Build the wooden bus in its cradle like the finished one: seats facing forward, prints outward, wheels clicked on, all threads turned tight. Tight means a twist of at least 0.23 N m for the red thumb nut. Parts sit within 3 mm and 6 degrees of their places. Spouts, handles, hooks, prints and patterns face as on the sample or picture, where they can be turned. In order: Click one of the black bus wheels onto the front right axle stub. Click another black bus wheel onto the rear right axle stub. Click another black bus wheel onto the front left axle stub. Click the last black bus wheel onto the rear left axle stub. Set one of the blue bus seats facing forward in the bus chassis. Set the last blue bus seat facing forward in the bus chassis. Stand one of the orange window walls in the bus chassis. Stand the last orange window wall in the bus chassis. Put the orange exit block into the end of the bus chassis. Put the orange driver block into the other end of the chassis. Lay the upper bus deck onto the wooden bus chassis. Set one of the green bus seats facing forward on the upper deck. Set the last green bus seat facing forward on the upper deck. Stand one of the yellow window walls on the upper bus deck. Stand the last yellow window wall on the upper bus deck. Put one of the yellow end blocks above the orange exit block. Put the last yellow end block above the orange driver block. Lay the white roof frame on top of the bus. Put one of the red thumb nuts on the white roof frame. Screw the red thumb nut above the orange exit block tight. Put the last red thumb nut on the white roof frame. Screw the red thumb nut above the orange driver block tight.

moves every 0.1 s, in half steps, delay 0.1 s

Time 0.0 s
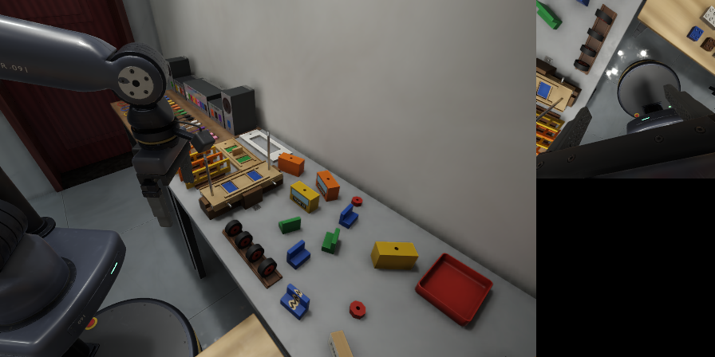C538 R450586343500600501492501400110e374496324

hold
B504502503
B514506512
R502500501 B528512524
B541518534
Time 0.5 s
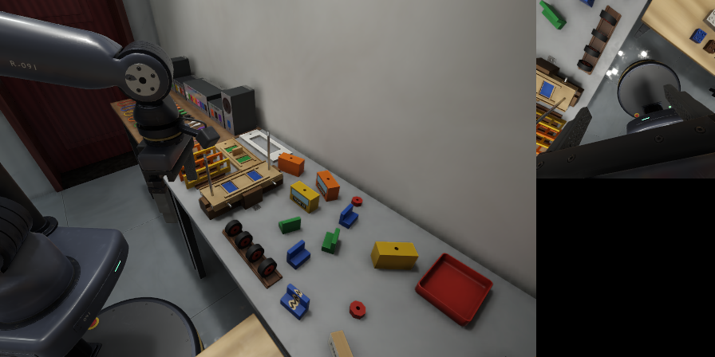C538 R453586346501600501494501400110e377496325

B549522541
B553524545
B552524545
B548522541
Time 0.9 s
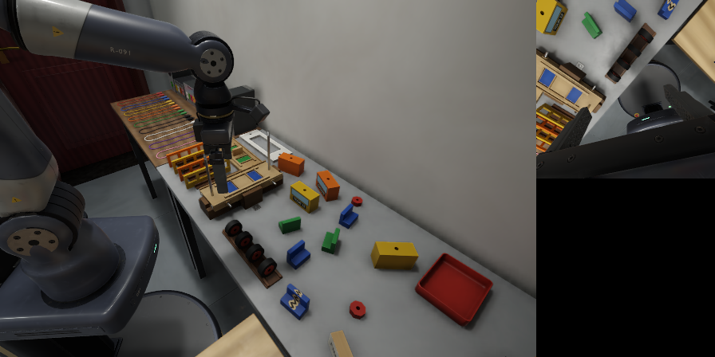C538 R474586370500600501508501400110e403496339

B540518534
B529513525
B516507515
hold
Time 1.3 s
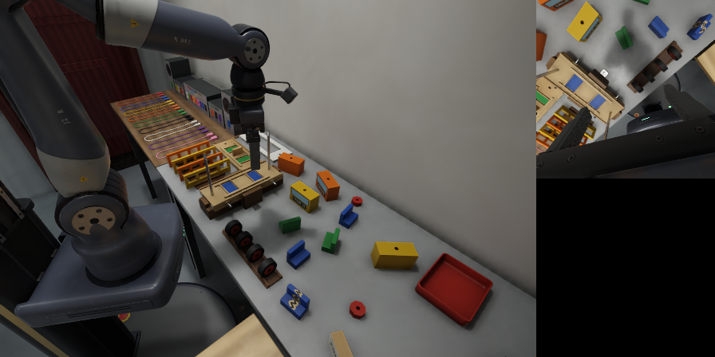C538 R484586384500600501516501401110e414496347

hold
hold
hold
R501500498
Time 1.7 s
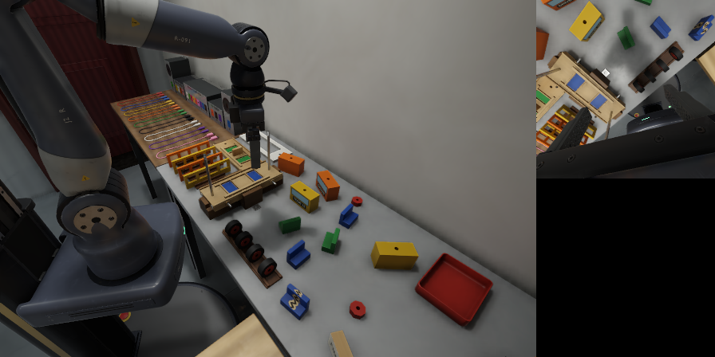C538 R483586384500600501516501401110e415496347

hold
hold
hold
R499480497500508500460
R498462492500518500460
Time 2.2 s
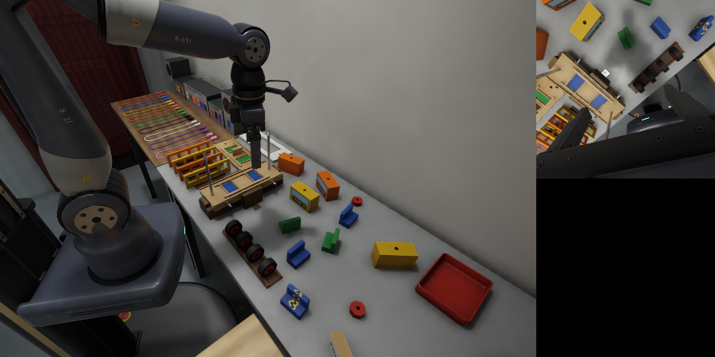C538 R484585384500600501514501401107e414496347

R498462475500524500460
R498478458500526500463
R497506446500530500500
R497534438500534500500
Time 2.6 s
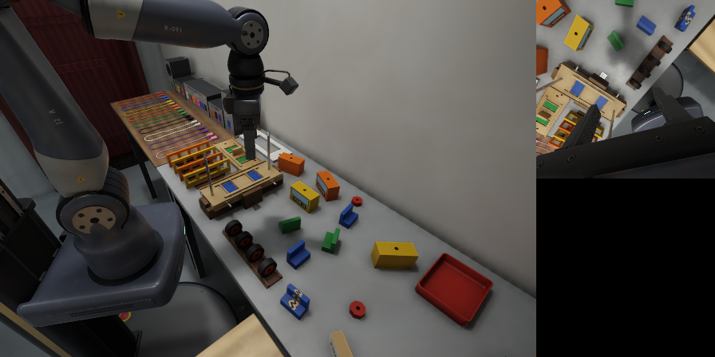C538 R483580378500600501497501400076e411496345

R497554438500536500500
R498564444500536500500
R498570451500538500500
R498570458500536500500
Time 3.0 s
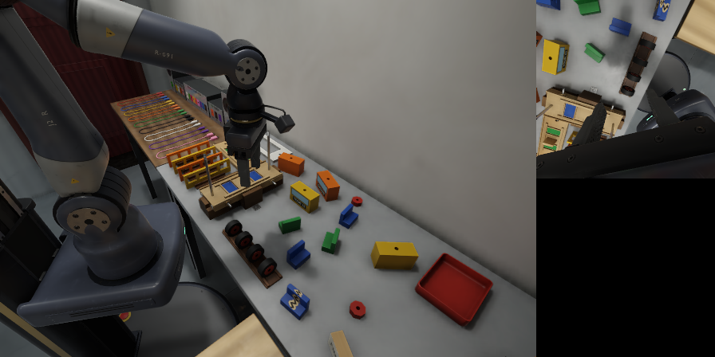C538 R483592366500600501470501405061e410496345

R498574463500536500500
R499576466500538500500
R498578470498538499500
R498580475498536499500
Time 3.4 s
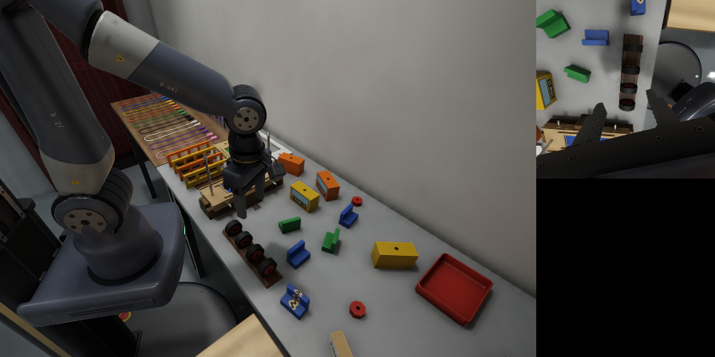C538 R483611357500600501442501419061e420497346

R498580482500536500500
R499578487500536500500
R500564493500530500500
R499548497500522500500
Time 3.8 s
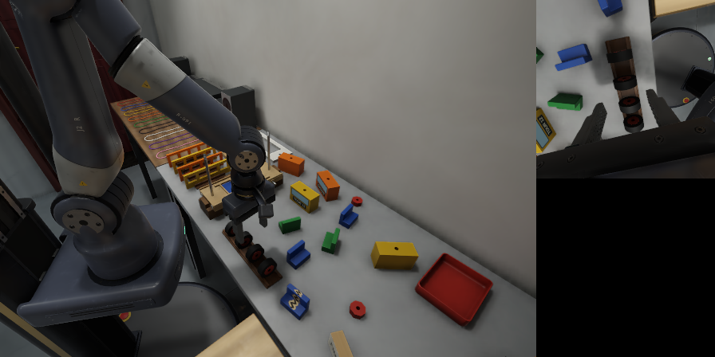C538 R483627354500600501423501436061e435500347

R499526497
hold
hold
hold
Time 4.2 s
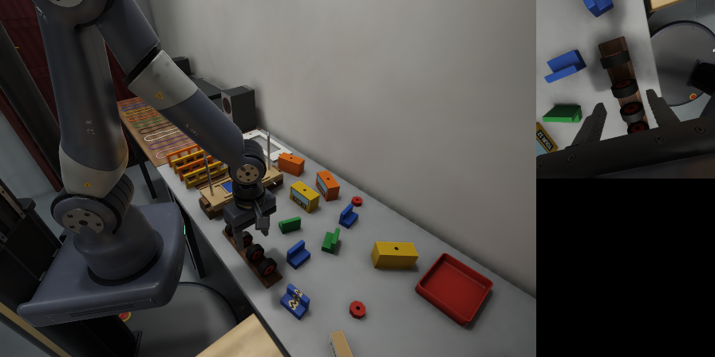C538 R483630354500600501420501440061e438501348

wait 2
R500514500500502500500
R500532500
R500548500
R500554500
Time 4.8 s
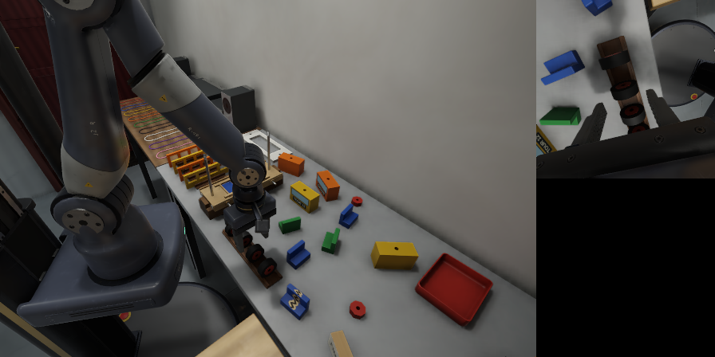C538 R483634354500600501420501441061e442502348

R500548500
R500536500
R500520500
hold
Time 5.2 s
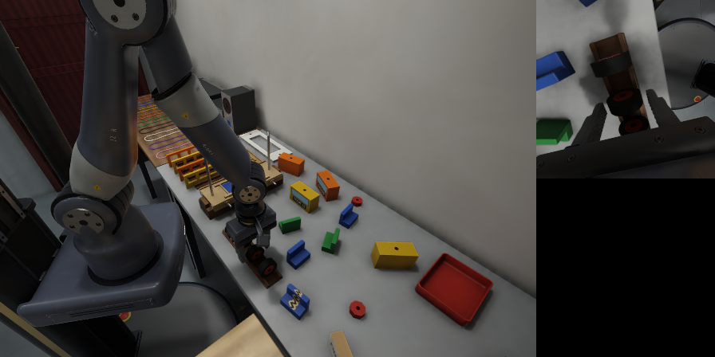C538 R483645354500600501419500441061e453508350

hold
R499498497500500500475
hold
hold
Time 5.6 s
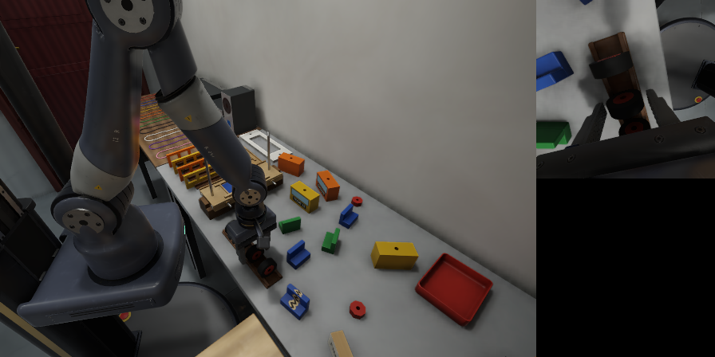C538 R483645354500600501419500441060e453508350

hold
hold
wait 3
R499480502
R501458506
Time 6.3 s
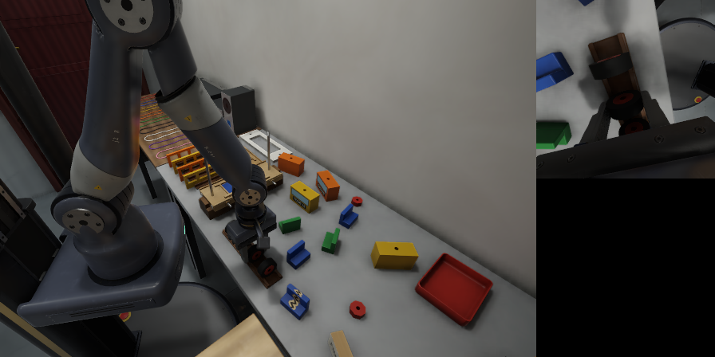C538 R483644354500600501419500441046e452507350

R504438524
R507428545
R507426566
R504432581
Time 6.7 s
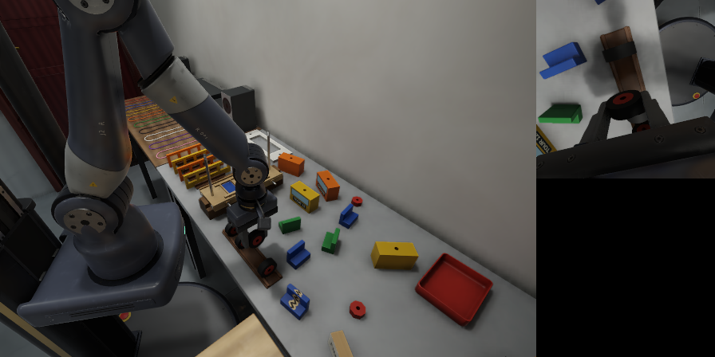C538 R484633359500600501420501441046e441502351

R496440590
R489446593
R482450593
R474454595
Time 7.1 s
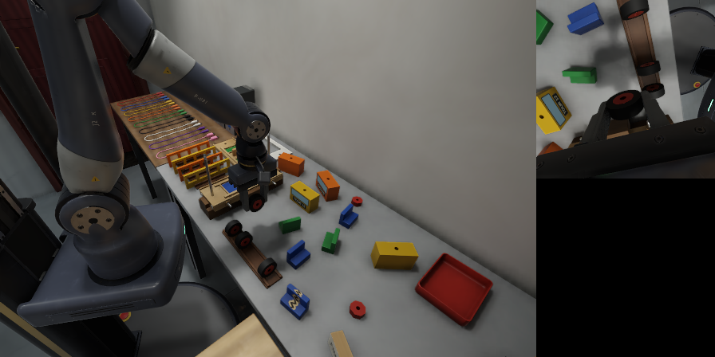C538 R483618381500600501420500440046e429499355

R463462593500500500500
R453470591
R442478589
R434486583
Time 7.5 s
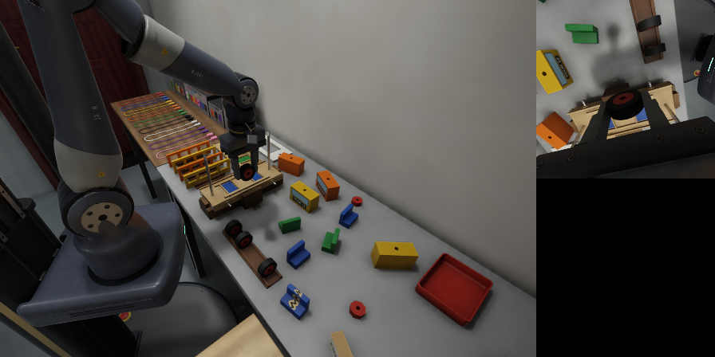C538 R475611399500600500420500440046e425499358

R425496575
R416510567
R412528555
R412546543
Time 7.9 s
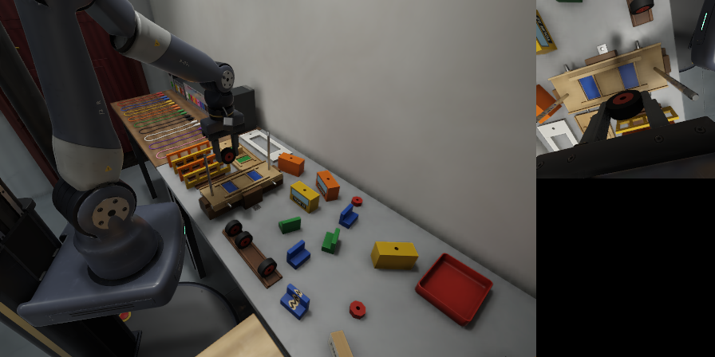C538 R460609415500600500420500440046e421499362

R425568527
R440586516500500500500
R463594505
R482590498
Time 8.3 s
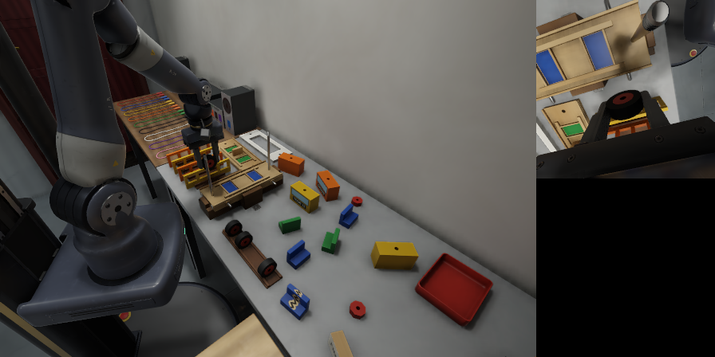C538 R443623423500600500420500440046e421501372

R493572496
R498550496
R499524497
R501506498
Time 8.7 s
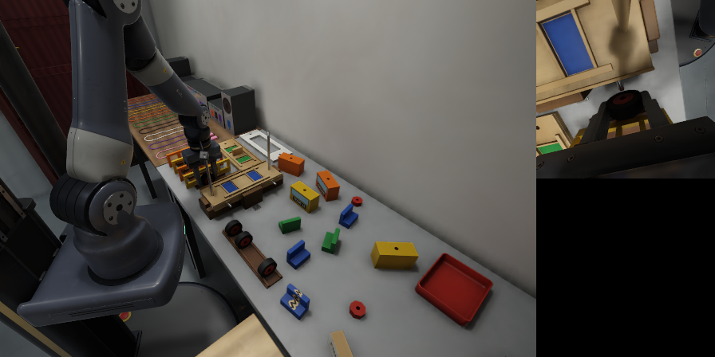C538 R441640423500600500420500441046e426508385

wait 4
R499498497
hold
hold
hold
R504500493
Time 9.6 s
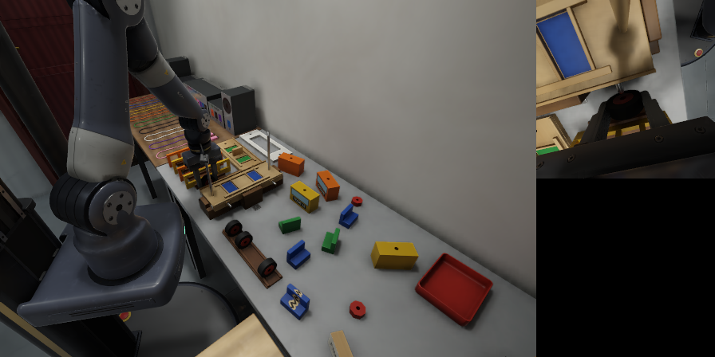C538 R441640422500600500420500441046e426508385

R507500485
R508498484
R510498485501498498500
R510500485
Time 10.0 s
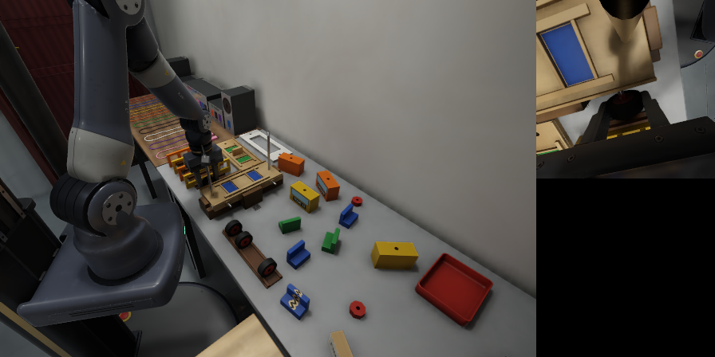C538 R443640420501600500420501440046e427507384

R510500485500500500500
R510498485
R509498487
R507498490
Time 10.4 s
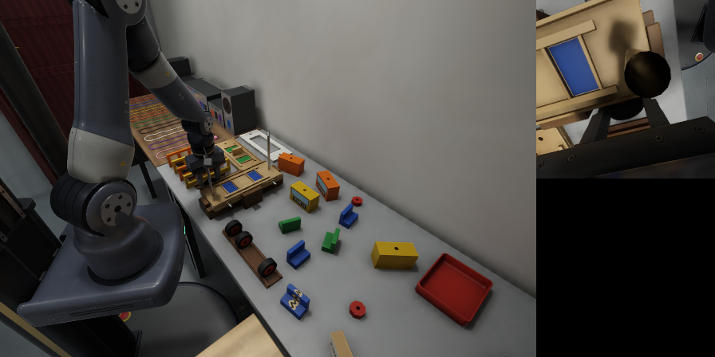C538 R444640418500600500420500440046e428507383

hold
hold
R502500497
R500500500498502499516
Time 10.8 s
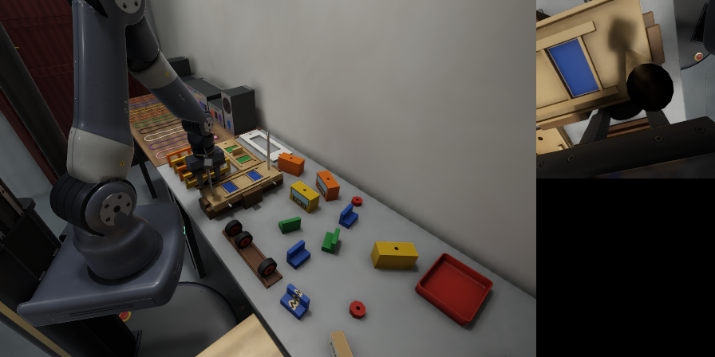C538 R444640417500600501420500440046e428507382

hold
hold
hold
R500496500
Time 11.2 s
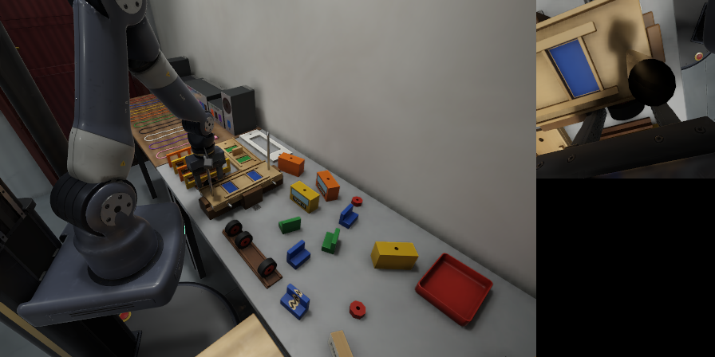C538 R444640417500600500420500440062e428507383

R500476500
R499452497
R499428497
R501414498
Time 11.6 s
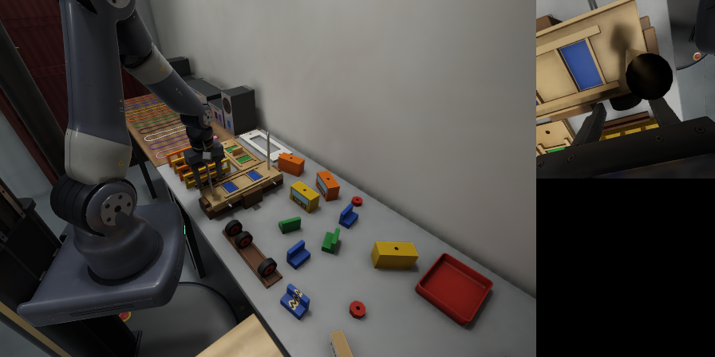C538 R444631417500600500420500440062e424503375

R504416491
R510432478
R525450454
R538468427
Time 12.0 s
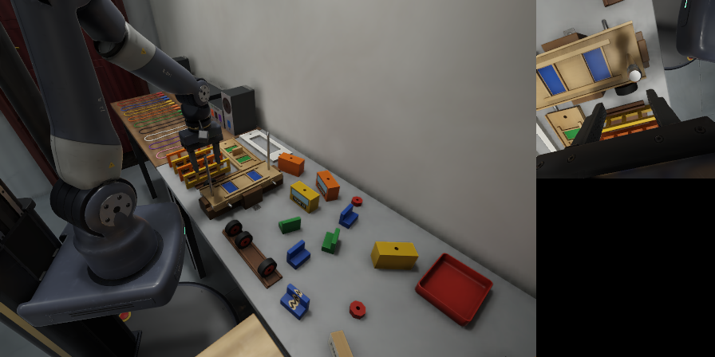C538 R446617414500600501420500440062e419499363

R547484409
R549496406
R549506406501498498500
R549512403
